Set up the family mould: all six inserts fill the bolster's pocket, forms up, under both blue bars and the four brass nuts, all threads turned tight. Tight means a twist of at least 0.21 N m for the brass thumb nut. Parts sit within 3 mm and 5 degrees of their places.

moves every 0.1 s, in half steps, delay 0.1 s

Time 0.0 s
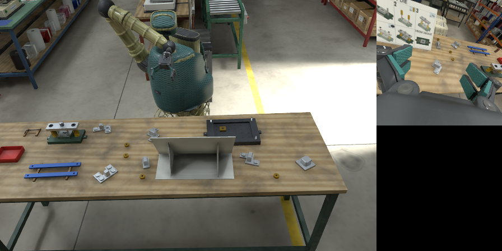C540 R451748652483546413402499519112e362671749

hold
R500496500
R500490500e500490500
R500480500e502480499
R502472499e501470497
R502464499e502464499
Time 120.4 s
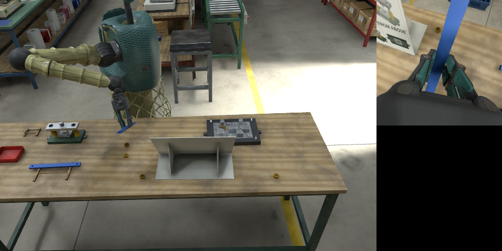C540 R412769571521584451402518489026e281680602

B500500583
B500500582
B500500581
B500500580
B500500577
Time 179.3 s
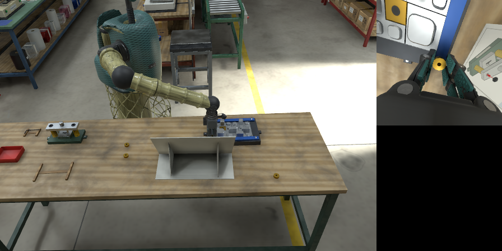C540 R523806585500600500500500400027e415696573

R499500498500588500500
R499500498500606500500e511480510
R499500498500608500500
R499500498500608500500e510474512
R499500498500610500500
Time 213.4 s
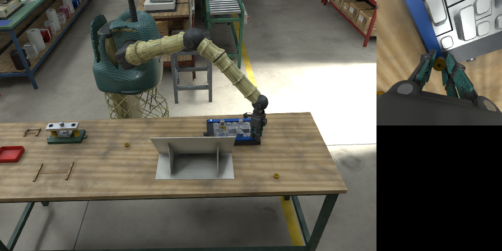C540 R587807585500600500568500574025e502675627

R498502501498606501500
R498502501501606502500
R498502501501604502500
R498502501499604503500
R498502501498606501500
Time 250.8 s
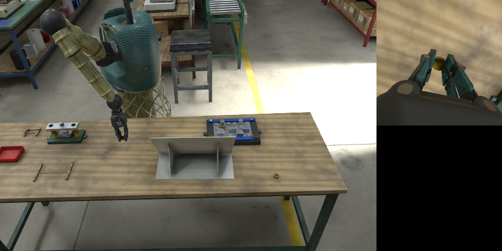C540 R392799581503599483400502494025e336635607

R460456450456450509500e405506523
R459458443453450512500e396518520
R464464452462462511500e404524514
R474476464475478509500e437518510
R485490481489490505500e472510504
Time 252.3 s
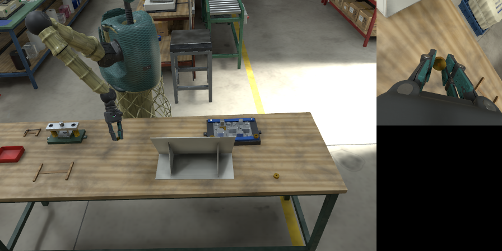C540 R396786566515584449419481445025e323637606

R504500502 B500500558
B500500564
B500500570
B500500575
B500500579
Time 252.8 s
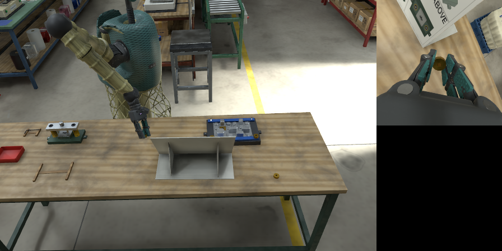C540 R432786570525585453432481429025e350637596

B500500581
R501498502 B500500582
B500500582
R501498502 B500500581
B500500579
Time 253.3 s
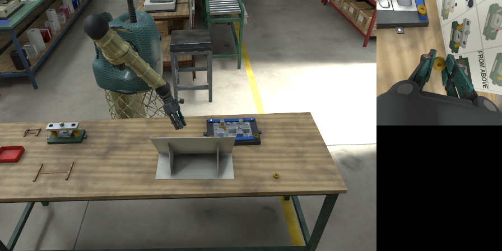C540 R482786590538585462456481412025e396637590

B500500576
B500500572
B500500566
B500500560
B500500553
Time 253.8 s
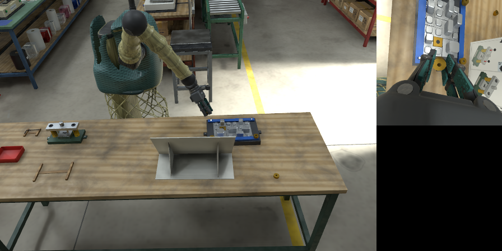C540 R523786623547585475484481403025e445637599

R497498499 B500500546
B500500537
B500500528
R497500499 B500500519
B500500509
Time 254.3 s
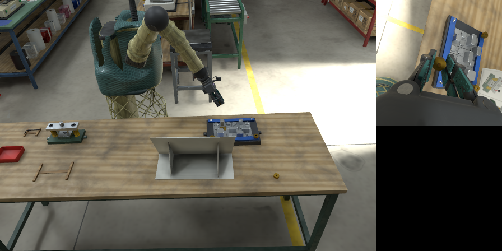C540 R539786643550585482498481402025e462637606

R498498497 B502500502
R499498498 B505500500
B509500500
B514500499
R501500502 B519500499
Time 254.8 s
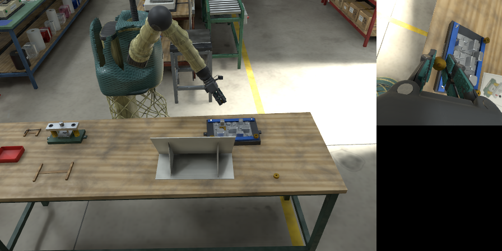C540 R542786644551584483499481402025e466638606

B523500499
B527500500
B532500500
B536500500
B540500500
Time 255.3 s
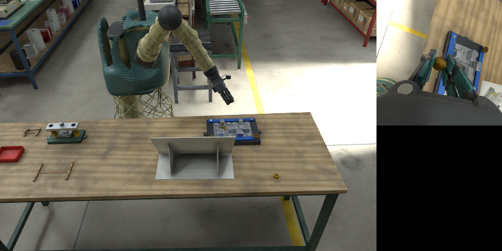C540 R555786645551584483499481402025e478638606

B544500500
B548500500
B551500500
B555500500
B559500500
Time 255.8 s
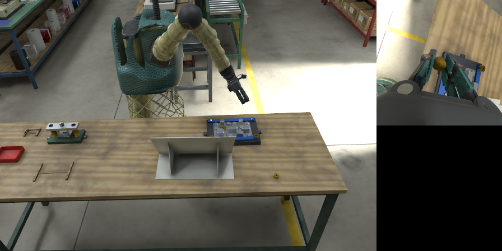C540 R579786645551584483499481402025e502637607

B561500500
B563500500
B565500500
B568500500
B570500499
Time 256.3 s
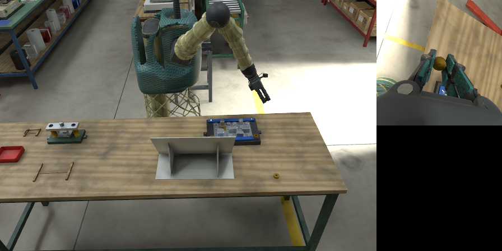C540 R612786646551584483499481402025e536637608

B572500499
B573500500
B575500500
B575500500
B576500500
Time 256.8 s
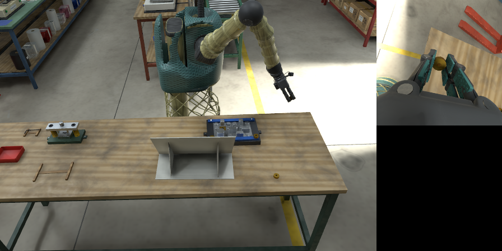C540 R655786647551584483499481402025e582637609

B576500500
B576500500
B576500500
B576500500
B575500500
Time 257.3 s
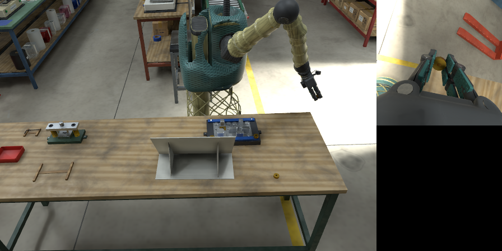C540 R692786647551584483499481402025e615637609

B573500500
B572500500
B571500500
B569500500
B567500500
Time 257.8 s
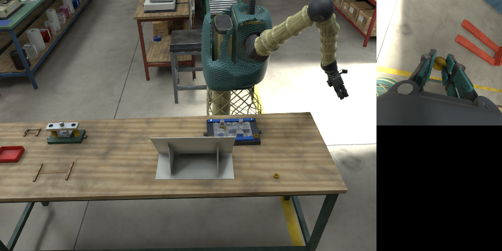C540 R732786648551584483499481402025e655637610

B563500500
B561500500
B559500500
B555500499
B552500500
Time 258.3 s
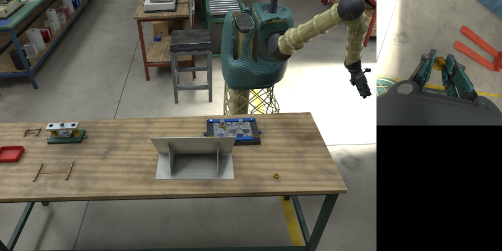C540 R766786649551584483499481402025e689637611

B549500500
B544500500
B541500500
B537500500
B533500500
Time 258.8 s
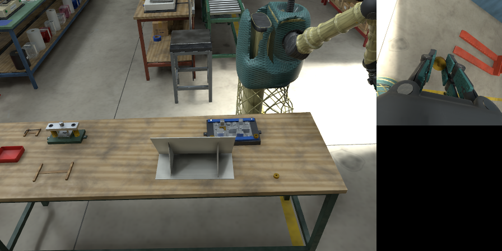C540 R791786649551585483499481402025e714637611

B528500500
B524500500
B520500500
B515500500
B510500500
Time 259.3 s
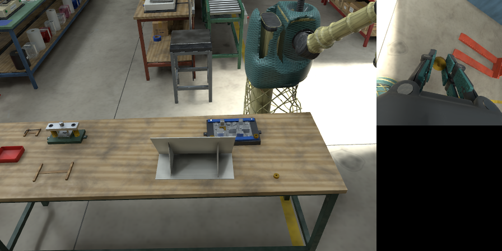C540 R807786649551585483499481402025e730637612

B505500500
B502500499
B500500495
B499500489
B500500484
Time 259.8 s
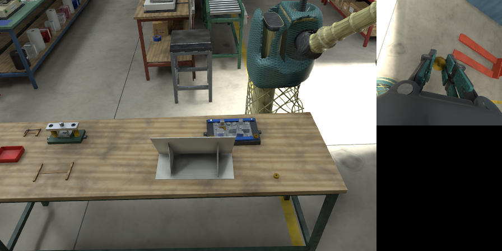C540 R808786649551585482498481402025e731637611

B500500478
B500500471
R497498499 B500500466
B500500461
B500500455
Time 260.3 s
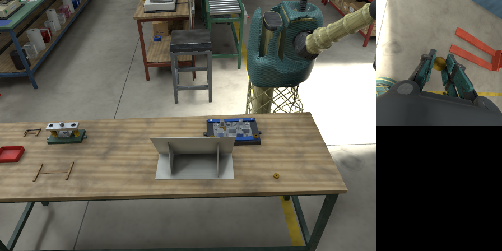C540 R798786636549585478489481402025e718637606

B500500450
B500500446
R497498499 B500500441
B500500436
B500500433
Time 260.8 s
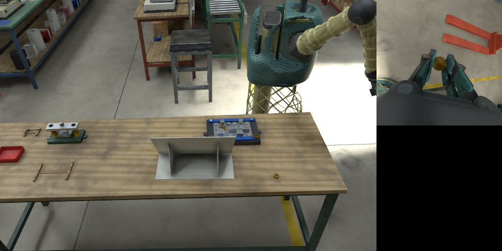C540 R771786609543585468469481407025e682637596

B500500429
B500500426
B500500423
B500500420
R498500501 B500500419
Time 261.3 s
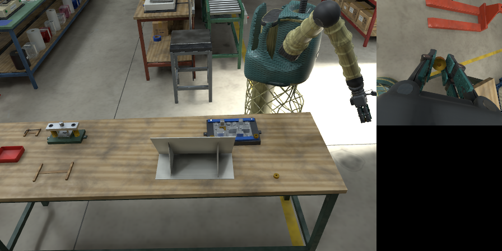C540 R733786587534585459447481417025e648637596

B500500416
B500500416
R501498502498502501500 B500499413
B500499414
B500499414
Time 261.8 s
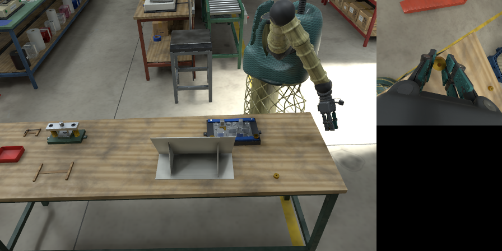C540 R680786573519584450424481438025e602638608

B500499414
B500499414
B500499416
B500499417
B500499419
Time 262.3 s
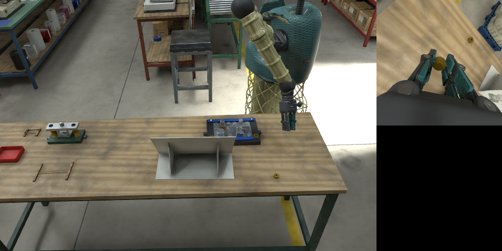C540 R618786577500584446407480469025e553638641

B500499422
B499499424
B499499427
B500499430
B500499434
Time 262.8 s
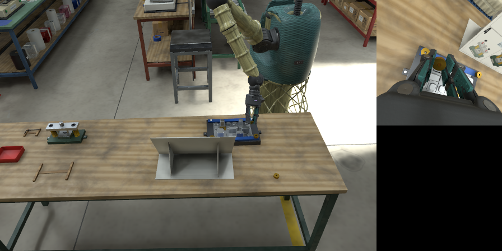C540 R575786595486584448402480494025e532638668

B499499439
B499499442
R503498501 B500499447
B500499452
B499499458
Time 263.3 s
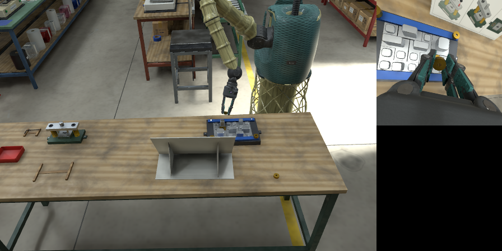C540 R543786618475584452403480516025e517638700

R502498499 B499499463
B500499468
R503498498 B500499473
B500499480
B499499486
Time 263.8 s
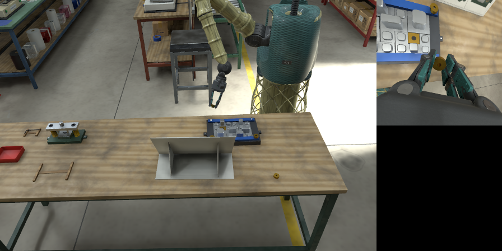C540 R527786635469584456406480529025e512637719

R503498498500498500500 B499499492
hold
R502500499
hold
hold
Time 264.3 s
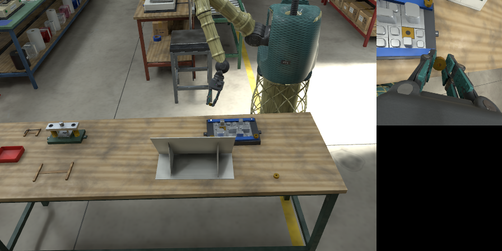C540 R524786639468584457407480531025e512637723

R501498502
hold
hold
R502486499509488503500 B500500500
R501472497516476506500
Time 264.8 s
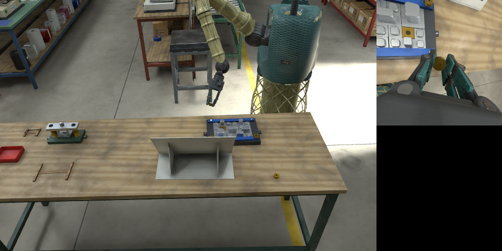C540 R524786639468584457407480531025e512637723

R500468493519470507500e590430466
R501476490522468507500e595440452
R494482487522468507500e615442431
R493490485520466506500e632448412
R495500482523458506500e634466394
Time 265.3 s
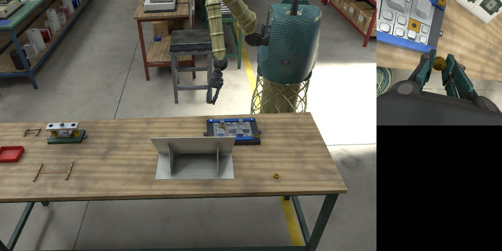C540 R523780637474590465404471497025e543618707

R495512482528452506500e629490379
R491522479528444506500e624512372
R488530477529434505500e614530371
R492534481533430503500e580544388
R494538487533428500500e547548410
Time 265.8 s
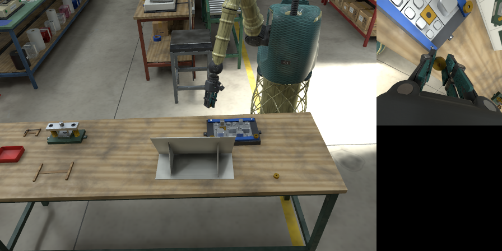C540 R521784632484596476418473449025e569620680

R493542490529426498500e515550428
R493546490526428493500
R495544492521438491500
R497542495515456493500e488544460
R502530499508474495500e502534466
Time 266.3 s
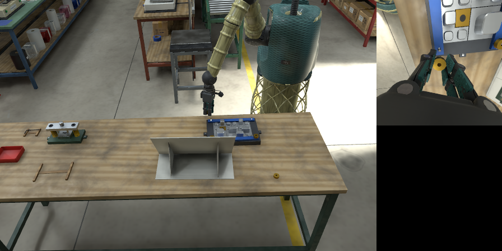C540 R520797628498600498471497404025e572635659

R502514499503488498500
hold
R501498502
hold
R503500498
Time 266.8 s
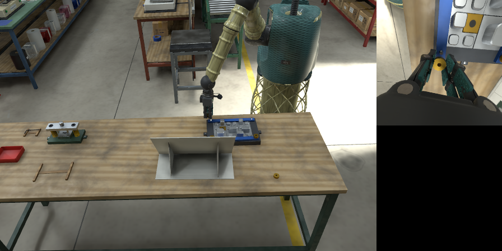C540 R520800628500600500479500402025e572638657

R508502497
R511502498
R511502498
R511502498
R511504498
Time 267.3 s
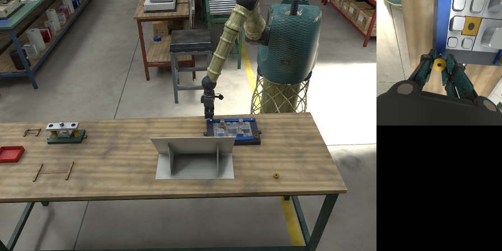C540 R521800628500600500479500402025e573638656

R511504498
R509506499
R504510500
R502512499
R502510499
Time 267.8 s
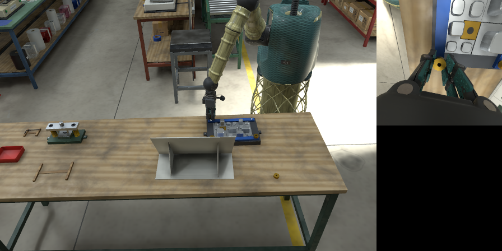C540 R523803627500600500479500402025e573639655

R501510502
R501510502
R502512499
R502508499
R503502501
